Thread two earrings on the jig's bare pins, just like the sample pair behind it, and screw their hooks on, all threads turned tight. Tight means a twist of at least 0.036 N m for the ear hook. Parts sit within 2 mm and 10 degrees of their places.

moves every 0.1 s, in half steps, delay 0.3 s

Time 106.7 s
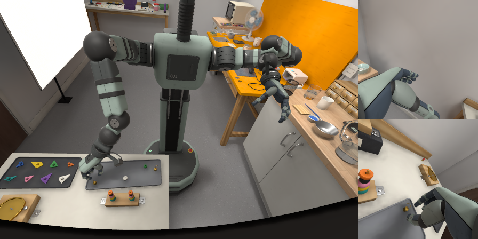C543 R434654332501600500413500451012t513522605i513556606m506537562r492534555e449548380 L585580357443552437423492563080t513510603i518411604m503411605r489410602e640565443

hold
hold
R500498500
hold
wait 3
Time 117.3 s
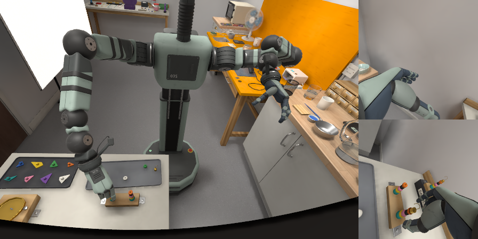C543 R455645314500600500562500421036t513506605i513573606m506537561r492534555e432550384 L586580357443552437423492563080t513510603i518411604m503411605r489410602e640565443

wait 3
R500494502
R500478502500504500500
R500462502500510500500
R499458496502524500500
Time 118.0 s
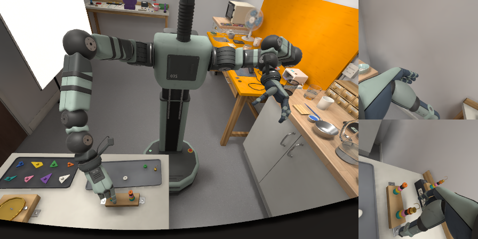C543 R455644314500600500562500421050t513496605i513582606m506537562r492534555e432550384 L586580357443552437423492563080t513510603i518411604m503411605r489410602e640565443

R498462489502538502500
R498478481502550502500
R499496475504558501500
R499504475504556501500
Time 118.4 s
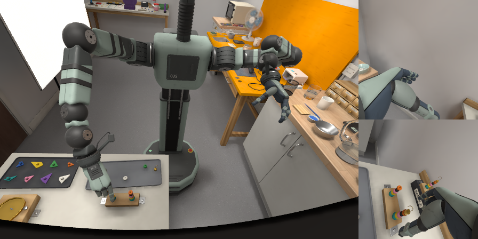C543 R455638313500600500554500416050t513496605i513582606m506537562r492534555e433545387 L585580357443552437423492563080t513510603i518411604m503411605r489410602e640565443

R498502479502548500500
R498500489502528500500
R498498498500510500500
hold
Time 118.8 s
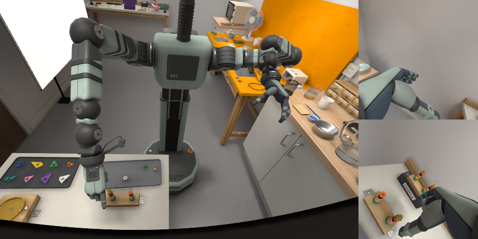C543 R455636308500600503517503401050t513496605i513582606m506537562r492534555e440542385 L586580357443552437423492563080t513510603i518411604m503411605r489410602e640565443

hold
hold
hold
hold
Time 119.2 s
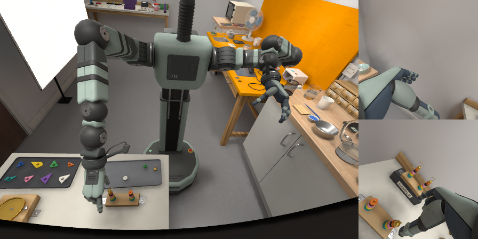C543 R455636306500600503504503400050t513496605i513582606m506537562r492534555e443542384 L586580357443552437423492563080t513510603i518411604m503411605r489410602e640565443

R498500502
hold
hold
hold
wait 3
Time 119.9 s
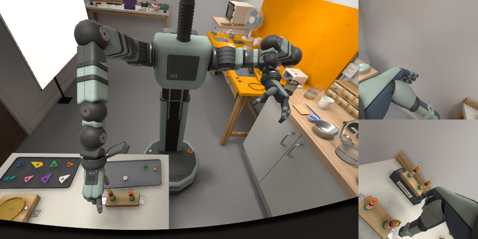C543 R455636306500600503504503400050t513496605i513582606m506537562r492534555e443542384 L586580357443552437423492563080t513510603i518411604m503411605r489410602e640565443

R500508502
R500516502
R502518502
R505514503
R513506499
R518500493
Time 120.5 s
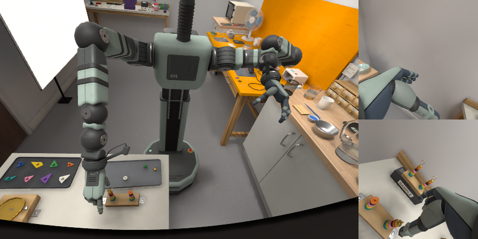C543 R455638306500600503504503400050t513496605i513582606m506537562r492534555e443544383 L586580357443552437423492563080t513510603i518411604m503411605r489410602e640565443

R515498487
R508498481t501501500
R498500481
R490500482t500502500
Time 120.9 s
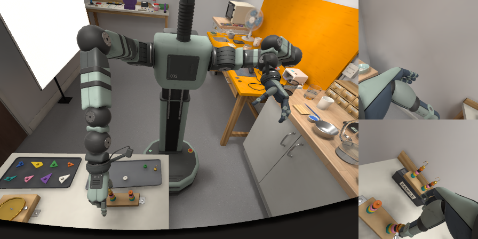C543 R458640305500600503504503400051t512496605i513582606m506537562r492534555e445545382 L586580357443552437423492563080t513510603i518411604m503411605r489410602e640565443

R482498488t500502499
R476498495t499502499
R474500505
R477500512500500500500
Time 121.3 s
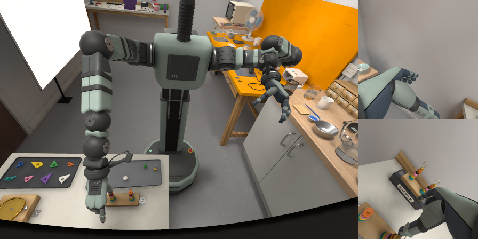C543 R457640300500600503504503400050t514497605i513582606m506537562r492534555e446548380 L586580357443552437423492563080t513510603i518411604m503411605r489410602e640565443

R486498520t498499500
R493498525
R501498525
R510498522t499498500
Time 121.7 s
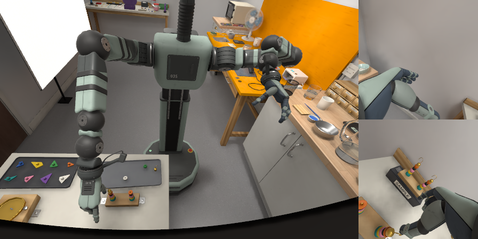C543 R453640301500600503504503400048t513499604i513582606m506537562r492534555e444548381 L586580357443552437423492563080t513510603i518411604m503411605r489410602e640565443

R518500514t500498500
R521500506
R521500496t501498500
R518498490
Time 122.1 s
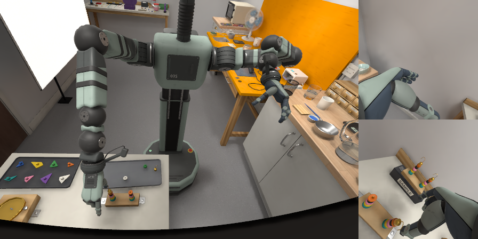C543 R454640306500600503504503400049t511498604i513582606m506537562r492534555e443545383 L585580357443552437423492563080t513510603i518411604m503411605r489410602e640565443

R511498484t502500501
R504498480t502501501
R494500480t502503501
R483500484
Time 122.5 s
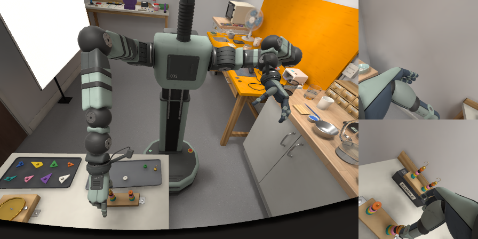C543 R458640304500600503504503400052t511495604i513582606m506537562r492534555e445545382 L586580357443552437423492563080t513510603i518411604m503411605r489410602e640565443

R477500491t500503500
R475498501t499502500
R478498510
R480498516t498501500
